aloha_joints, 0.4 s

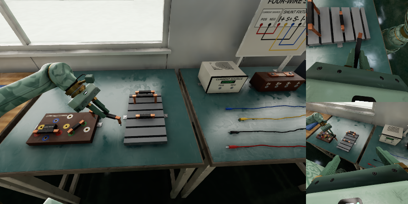R joints 75 76 -15 139 -97 90 -13, 365 -212 415, 55 60 -58, 78 -61 11, 110. L joints 40 70 -34 102 -98 93 -99, 435 311 107, -1 -63 -77, -100 1 0, 15. Torso joints 300. Base. Camera 159 23 518, 68 20 -71, 28 -96 0
[0.702, 1.215, -0.601, 1.780, -1.716, 1.627, -1.731, 0.13, 1.310, 1.321, -0.264, 2.422, -1.695, 1.566, -0.235, 1.00, 0.300, 0.000, 0.000, 0.000]

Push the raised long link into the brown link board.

[0.772, 1.314, -0.690, 1.514, -1.704, 1.907, -2.292, 0.00, 1.310, 1.322, -0.264, 2.422, -1.695, 1.566, -0.235, 1.00, 0.300, 0.000, 0.000, 0.000]
